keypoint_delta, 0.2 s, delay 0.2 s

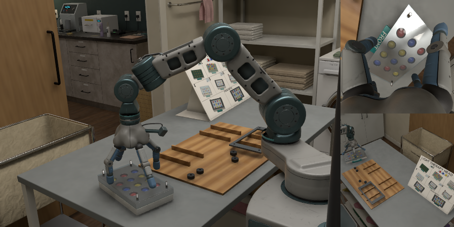R -137 558 1123, 0 100 0, -85 0 -53, 135, tips 0 -76 157, 113 0 148, 0 78 158, -112 0 148. Base. Camera 634, -2 32 95, 100 5 0

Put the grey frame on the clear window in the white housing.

R579472559528500465474501533t500494500i511500491m500505500r489500491 B500500500
